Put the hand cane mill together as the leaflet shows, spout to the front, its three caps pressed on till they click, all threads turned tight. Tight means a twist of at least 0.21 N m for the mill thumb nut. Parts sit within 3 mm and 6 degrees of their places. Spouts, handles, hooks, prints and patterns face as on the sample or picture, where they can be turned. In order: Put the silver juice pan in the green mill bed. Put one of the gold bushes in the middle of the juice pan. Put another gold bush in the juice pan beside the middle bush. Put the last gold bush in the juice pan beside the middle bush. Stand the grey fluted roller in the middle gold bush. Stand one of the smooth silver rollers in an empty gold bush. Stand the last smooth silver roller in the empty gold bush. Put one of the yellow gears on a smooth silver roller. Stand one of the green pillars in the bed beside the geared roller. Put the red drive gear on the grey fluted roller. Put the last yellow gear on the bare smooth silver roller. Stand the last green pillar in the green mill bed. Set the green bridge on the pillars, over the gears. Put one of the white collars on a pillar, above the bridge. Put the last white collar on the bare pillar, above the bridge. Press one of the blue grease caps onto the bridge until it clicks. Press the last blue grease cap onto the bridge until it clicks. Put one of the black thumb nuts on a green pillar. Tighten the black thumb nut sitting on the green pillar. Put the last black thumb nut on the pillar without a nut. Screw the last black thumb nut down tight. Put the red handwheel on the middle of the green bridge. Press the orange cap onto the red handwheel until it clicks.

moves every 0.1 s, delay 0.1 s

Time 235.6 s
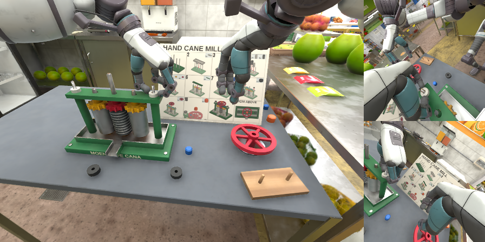C536 R532547344500600500487500599029t521534653i534582654m509583654e642513274 L482555355498600502407498537018t525470634i526418636m509445583e371506301 E507536

Rt500498500i500501500m500501500 Lt500498500m500501508
R497505500500501500500t500495500i500505500m500505500 L499494500m500500506
R493511499500502500500 L498485500m500500504
R486521498500503500500 L490476502500495500500
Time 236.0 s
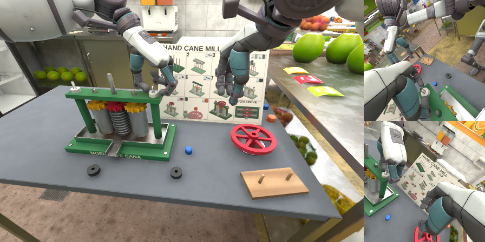C536 R531549344500600500489500599036t521530653i534586654m509587654e641514276 L481552355498600502407498537017t524468634i525416636m509446592e371504301 E508536

R481530498500504500500 L479469505500489500500
R475538497500505500500e483508521 L468466508500485500500
R473541497500506500500e479510524 L462468509499482499500
R472543497500507499500e476511527 L459473510500481499500
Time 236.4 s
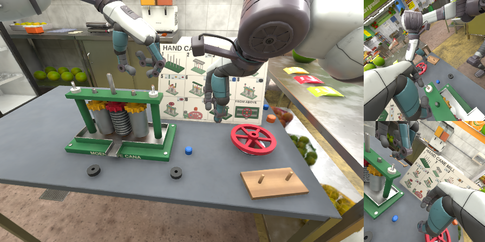C536 R521564343500600500496500600038t521529653i534587654m509588654e634518285 L469538358498600501401498516017t525468634i525416636m509446593e364501292 E508536

R473543498500507499500e473514528 L456481512500481500500
R474539498500506500500e475515525 L453488512500482500500
R476537497500505500500e475517523 L451495512500482500500
R481529498500504500500e479514518 L450499512500482500500
